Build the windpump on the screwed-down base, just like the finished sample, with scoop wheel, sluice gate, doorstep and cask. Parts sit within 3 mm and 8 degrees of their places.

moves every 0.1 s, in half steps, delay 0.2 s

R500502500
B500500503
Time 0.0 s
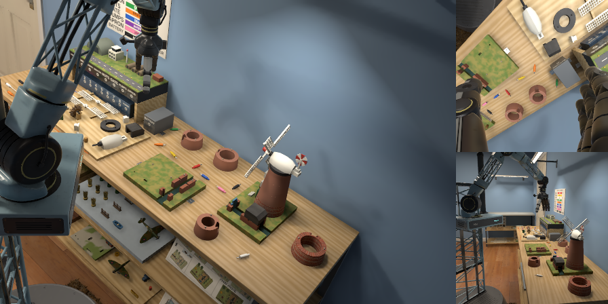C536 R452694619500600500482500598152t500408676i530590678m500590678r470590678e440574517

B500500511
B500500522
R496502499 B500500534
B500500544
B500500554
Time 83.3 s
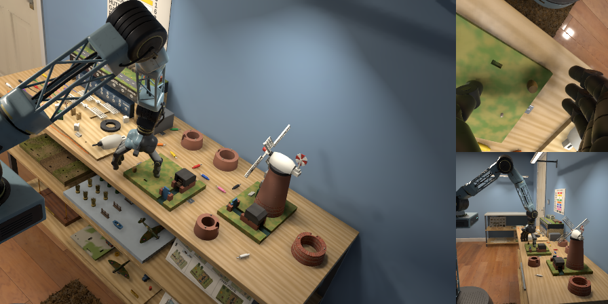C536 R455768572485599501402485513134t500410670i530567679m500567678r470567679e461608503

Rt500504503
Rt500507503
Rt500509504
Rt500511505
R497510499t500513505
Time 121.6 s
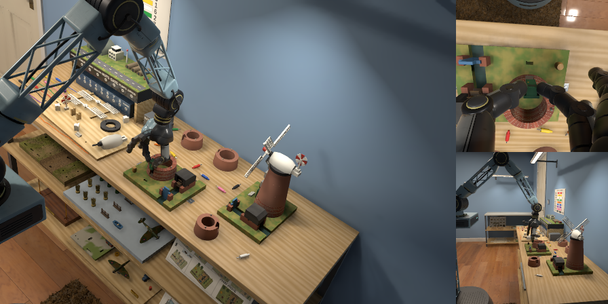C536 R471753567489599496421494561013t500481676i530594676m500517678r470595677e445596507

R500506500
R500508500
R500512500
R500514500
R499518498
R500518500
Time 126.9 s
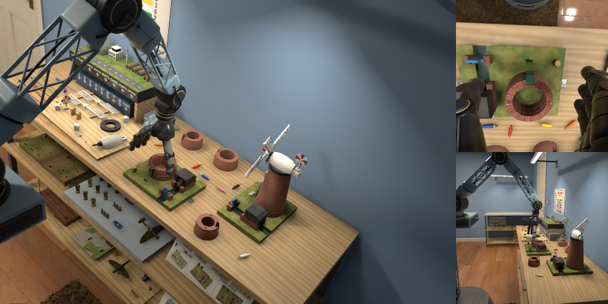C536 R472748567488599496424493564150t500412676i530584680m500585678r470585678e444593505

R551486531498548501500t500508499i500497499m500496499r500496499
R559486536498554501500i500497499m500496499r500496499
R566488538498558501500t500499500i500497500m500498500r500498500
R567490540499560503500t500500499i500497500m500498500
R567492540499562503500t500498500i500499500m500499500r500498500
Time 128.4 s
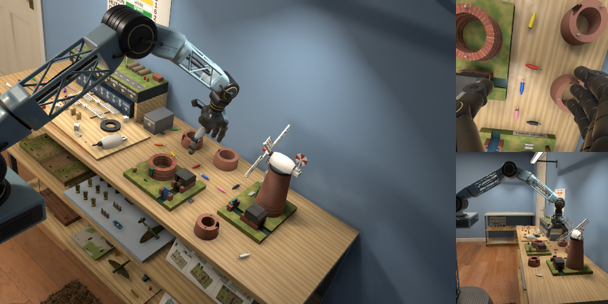C536 R518742596487598512558497582124t500425676i530573678m500573678r470573678e453616520

R563524540503562501500
R564528539504560501500
R561532536504558501500
R554534532504554499500
R543534527502544499500
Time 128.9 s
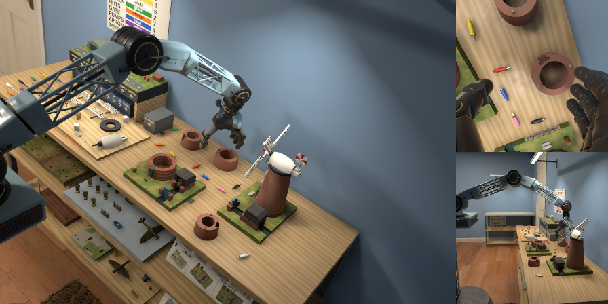C536 R535748606494598519592498540124t500425676i530573678m500573678r470573678e457632528

R534534520502534499500
R522530514502524499500
R513522508501514497500
R506514504501506497500
R503512501
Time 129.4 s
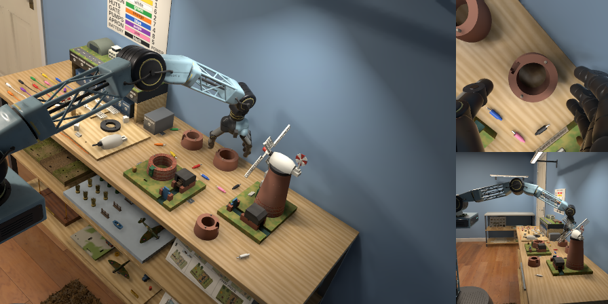C536 R544755612500598520600499508124t500425676i530573678m500573678r470573678e460646532

hold
hold
hold
R500504500
R500508500
R500516500
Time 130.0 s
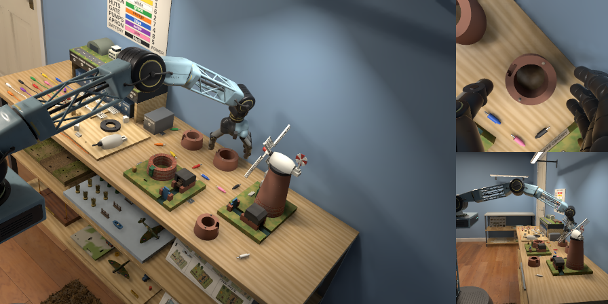C536 R545757612501598521600498507124t500425676i530573678m500573678r470573678e460648532

R500520500
R500528500502500499500
R501532502
R500534500
R501532502501500502500
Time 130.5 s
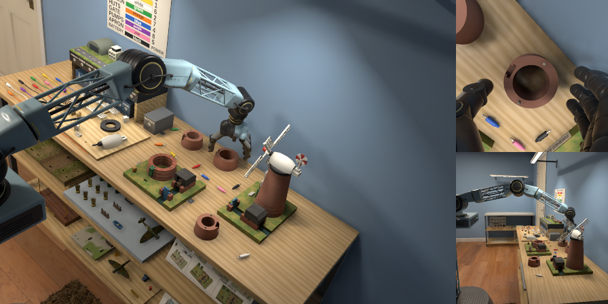C536 R545761613501598521600498507124t500425676i530573678m500573678r470573678e460650533

R501528502
R501524502
R498518501502500499500
R500510500
hold
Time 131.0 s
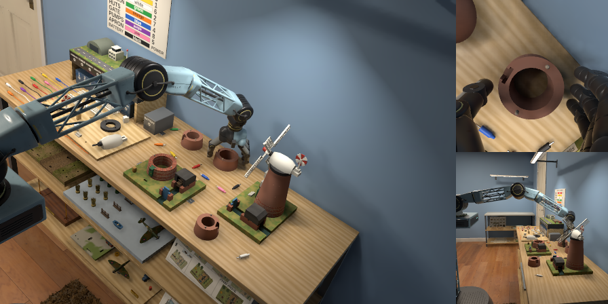C536 R545768613500598521600498507124t500425676i530573678m500573678r470573678e462655533

hold
hold
hold
R500502500t500503500i500497500m500496500r500496500
Rt500507500i500494500m500493500r500493500
Rt500510500i500491500m500490500r500490500
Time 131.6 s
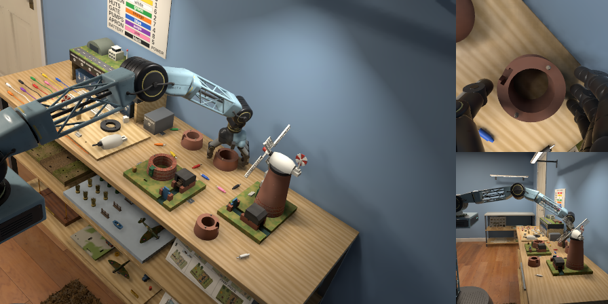C536 R545769613500598522600498507124t500425676i530573678m500573678r470573678e462656533

Rt500510500i500489500m500489500r500489500
Ri500489500m500489500r500489500
Rt500505500i500489500m500489500r500488500
Rt500505500i500489500m500499500r500495500
Rt500494500i500495500r500495500
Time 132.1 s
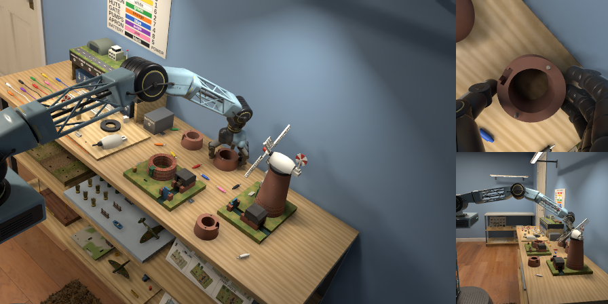C536 R545769613500598522600498507101t500436676i530559678m500560678r470558678e462656533

Rt500496500i500501500m500499500r500499500
Rt500510500i500497500m500492500r500494500
Rt500525499i500490499m500486500r500488499
Rt500535497i500484499m500482500r500484499
Rt500531497m500481499
Rt500534496i500483498m500477498r500480498
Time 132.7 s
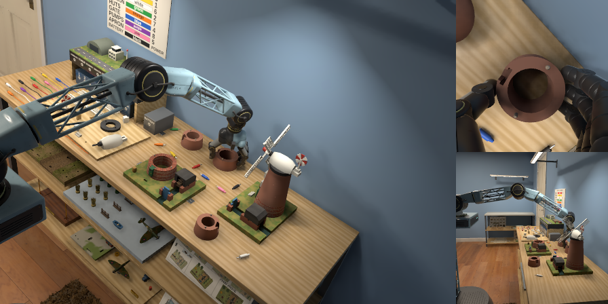C536 R545769613500598522600498506098t500437676i530551678m500558678r470551678e462656533

Rm500476498
hold
Ri500484498r500481498
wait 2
R500498500
R500494500
R500484500
R500476500
R500470500
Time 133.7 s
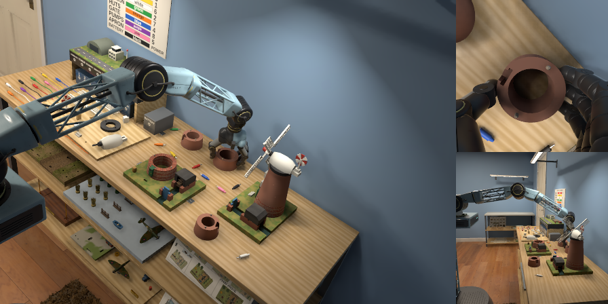C536 R545769613500598522600498507096t500438676i530549678m500558678r470550678e462655533

R499468498
R500472500
R500478500
hold
hold
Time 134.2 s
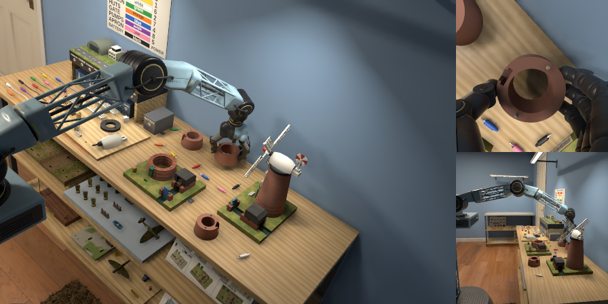C536 R545761613501597522600498506096t500438676i530549678m500558678r470550678e461650532

hold
hold
R492492496500494500500
R484484491500488500500
R471472485500480500500e483442493
R459464479500470500500
